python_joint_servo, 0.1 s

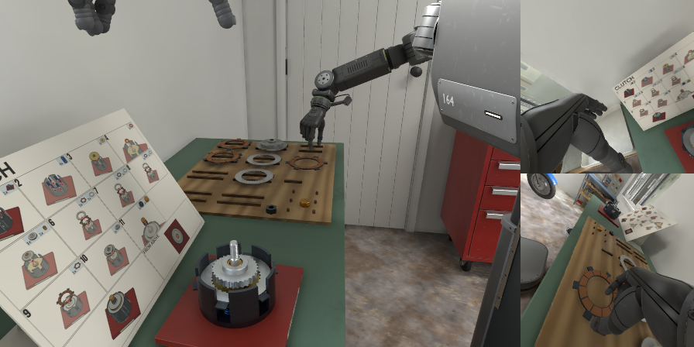R joints 103 116 -125 91 125 -61 -90, 257 -543 58, 0 0 -100, 64 77 0, 27, tips 13 12 105, 13 67 105, 5 37 62, -8 34 56, -17 33 50. L joints 144 48 -124 102 98 -67 49, 538 222 420, 0 0 -100, -100 0 0, 81, tips 13 10 103, 18 -89 104, 3 -90 105, -11 -90 102, -24 -88 86. Torso joints 792. Base. Camera 477 526 410, -4 -92 -38, -100 5 -3
right.servo_j([1.802, 2.018, -2.180, 1.580, 2.174, -1.071, -1.578])
right.gripper.move(0.027)
right.move_thumb(0.013, 0.012, 0.105)
right.move_index(0.013, 0.067, 0.105)
right.move_middle(0.005, 0.037, 0.062)
right.move_ring(-0.008, 0.034, 0.056)
right.move_little(-0.017, 0.033, 0.050)
left.servo_j([2.513, 0.830, -2.162, 1.772, 1.704, -1.175, 0.856])
left.gripper.move(0.081)
left.move_thumb(0.013, 0.010, 0.103)
left.move_index(0.018, -0.089, 0.104)
left.move_middle(0.003, -0.090, 0.105)
left.move_ring(-0.011, -0.090, 0.102)
left.move_little(-0.024, -0.088, 0.086)
torso.move(0.792)
base.move(0.000, 0.000, 0.000)

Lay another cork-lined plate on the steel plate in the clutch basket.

right.gripper.move(0.023)
right.move_thumb(0.013, 0.014, 0.105)
right.move_index(0.013, 0.063, 0.105)
right.move_middle(0.005, 0.036, 0.062)
right.move_ring(-0.008, 0.034, 0.055)
right.move_little(-0.018, 0.033, 0.050)
